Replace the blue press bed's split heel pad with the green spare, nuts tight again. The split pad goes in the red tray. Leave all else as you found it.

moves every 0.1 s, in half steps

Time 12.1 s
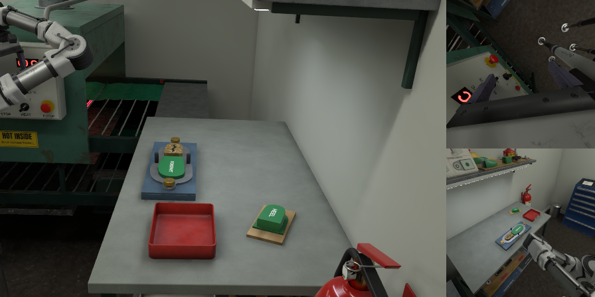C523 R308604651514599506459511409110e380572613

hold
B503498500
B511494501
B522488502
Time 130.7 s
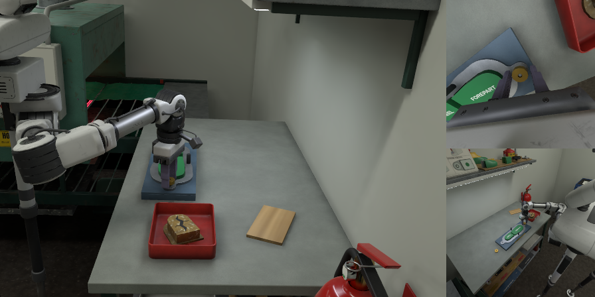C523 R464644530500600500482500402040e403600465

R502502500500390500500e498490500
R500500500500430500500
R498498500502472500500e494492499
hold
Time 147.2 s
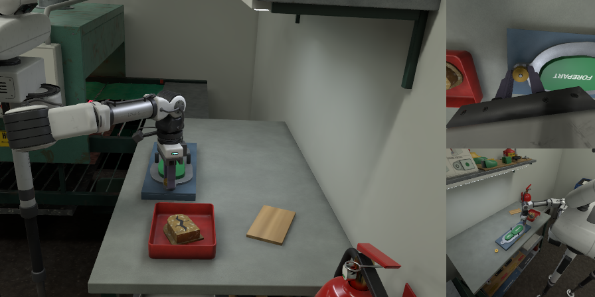C523 R465644531501600500471500596031e399584467

R498500498500558502500
R498500498500558502500
R498500498500558502500e504512498
R498500498500560502500
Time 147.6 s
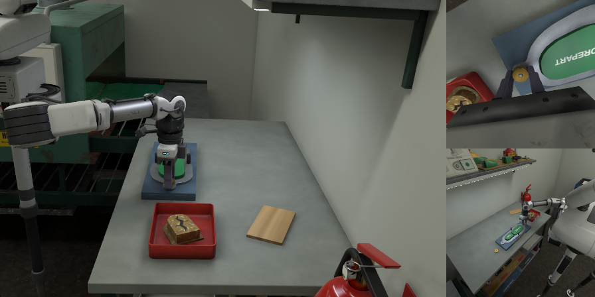C523 R465644531501600500513500599031e399583468

R498500498500560502500
R498500498500558500500
R498500498500558500500e500502500
R500500498498560502500e506516495
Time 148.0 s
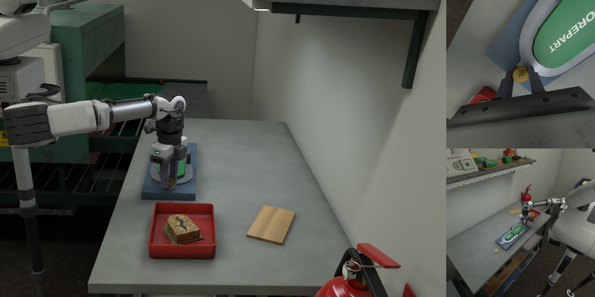C523 R464644531501600500552499586031e399583468

R500500498498556502500
R500500498500542500500
R500500498500530500500
R500500500500500500500
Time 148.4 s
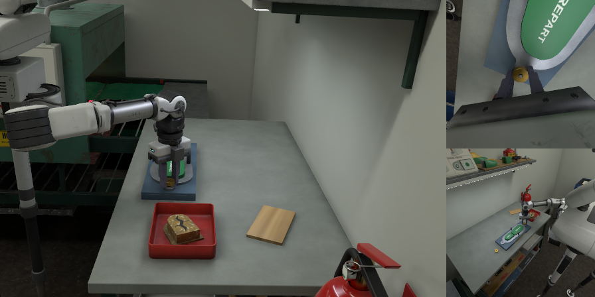C523 R465644531500600500575500566029e399583468

hold
hold
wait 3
R500500500500502500500
R500500500500508500500
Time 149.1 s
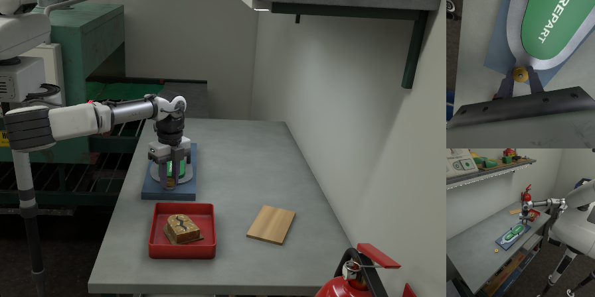C523 R465644531500600500573500568029e399584467

R500500500500514500500
R500500500500518500500
hold
hold
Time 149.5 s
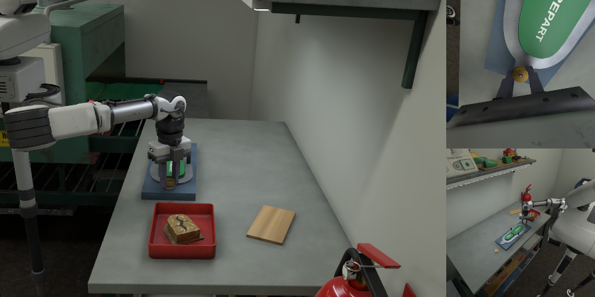C523 R465644531500600500577500563029e399584468

hold
R500500500500506500517
hold
hold
hold
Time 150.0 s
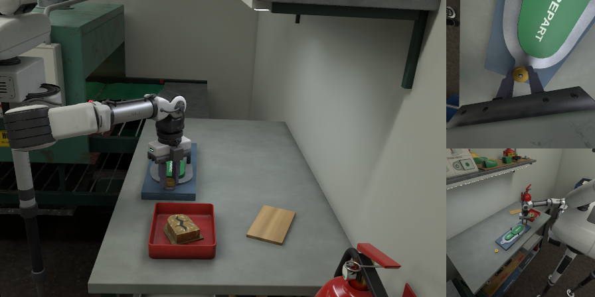C523 R465644531500600500578500563033e399583468

hold
hold
hold
hold
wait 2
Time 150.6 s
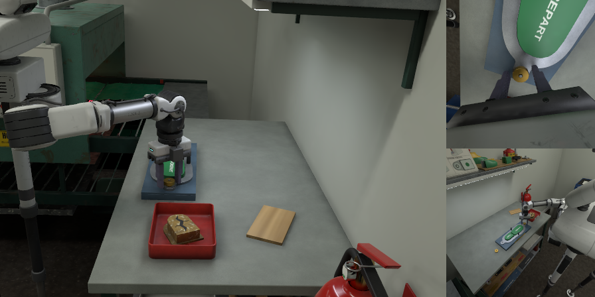C523 R465644531500600500579500561046e399583468

R500478500
R500454500500498500503
R501440506500490498500e504500502
R499440514500478498500e514512501
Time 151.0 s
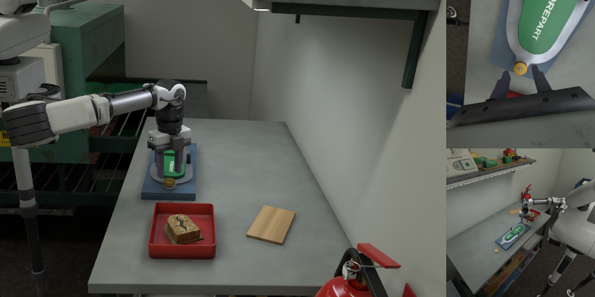C523 R464635531501600500576499565046e399582468

R499456532501456494500e520516502
R499476550501432490500e529518505
R498488564501412486500e535524507
R499492570498402484500e535512511
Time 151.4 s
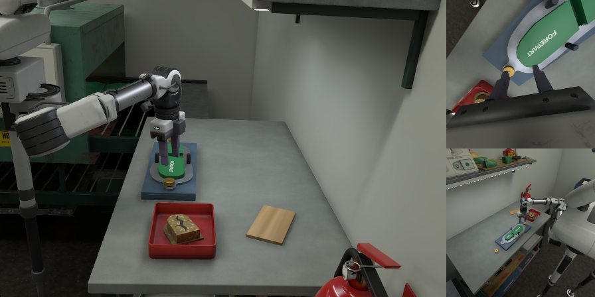C523 R464630542508600503534494594049e405586469

R497492575496398482500e538508514
R497492575492396481500e544514516
R497494575490396479500e550520521
R497494575488398479500e553516527
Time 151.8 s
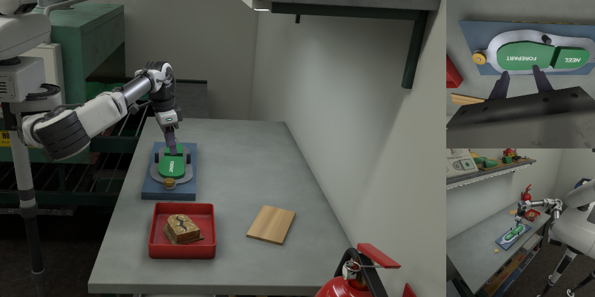C523 R464628558519598507461501592049e414589473

R497494575486398481500e554510533
R495496575482398482500e556506539
R495496575478398482500e561506544
R495496575476398484500e561502550
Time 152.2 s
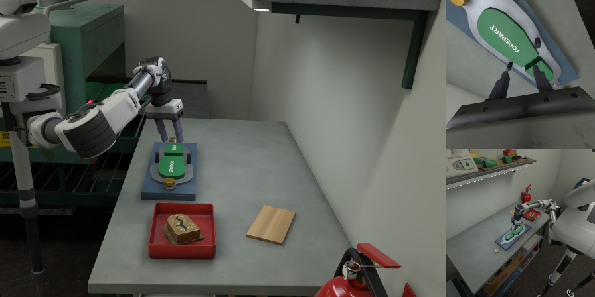C523 R463627573526596509411520541049e426590481

R495498575475398488500e560498556
R495500573475398488500e557496563
R493500573473400491500e555494563
R493502573473400493500e553496569
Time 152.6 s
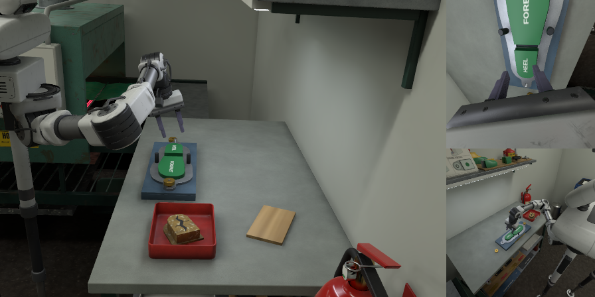C523 R462627589526596509409528468049e438589493

R491504573474398497500e552500575
R491504573474398499500e548502578
R491504573474398501500e546504580
R491506573474398505500e542506582
